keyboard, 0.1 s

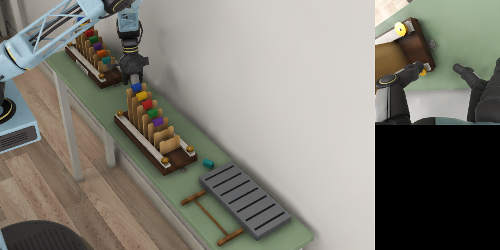R -208 1218 1675, 7 97 -25, -19 25 95, 68, tips 0 -44 175, 30 125 156, 0 47 178, -30 125 157. Base. Camera 1284, 0 63 77, 100 0 0

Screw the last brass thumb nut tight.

> d2 s3 i1 e4 x7 thumb 0 2 -5 middle 0 -3 -5
